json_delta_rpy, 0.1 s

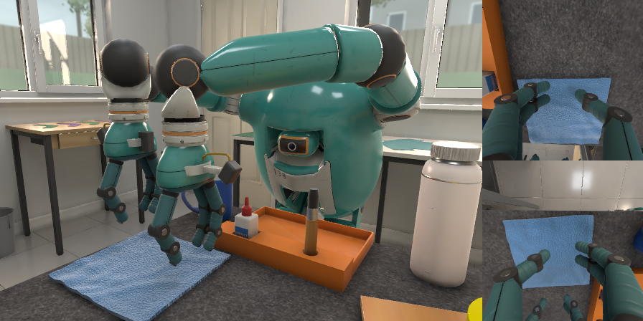R 626 -87 84, -2 0 -100, -100 0 2, 38, tips 0 -28 146, 12 27 147, -12 27 146. L 650 52 63, -1 1 -100, 100 -6 -1, 37, tips 0 28 145, 12 -27 146, -12 -27 146. Base. Camera 966 331 273, -83 -51 -20, -53 85 1

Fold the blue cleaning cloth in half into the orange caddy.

{"right": {"position": {"x": 6.6, "y": -7.2, "z": -10.6}}, "left": {"position": {"x": 1.3, "y": -3.1, "z": -4.1}, "rotation": {"roll": 0.1, "pitch": 0.0, "yaw": 1.0}}}
